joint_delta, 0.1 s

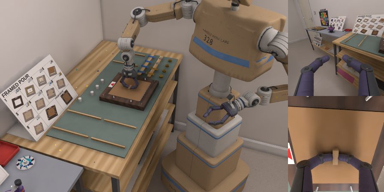R joints 71 52 -99 84 -65 -7 1, 364 -400 839, -2 2 -100, -50 87 3, 9, tips 0 -14 129, 0 11 130. L joints -34 27 -27 130 16 -14 95, 331 179 969, 91 -33 -27, -34 -94 0, 34, tips 0 25 146, 0 -25 146. Torso joints 590. Base. Camera 1266 808 1937, -51 -61 -61, -77 64 1

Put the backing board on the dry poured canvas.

R500500500500500500500506t500496500i500504500 L500500500500500500500501
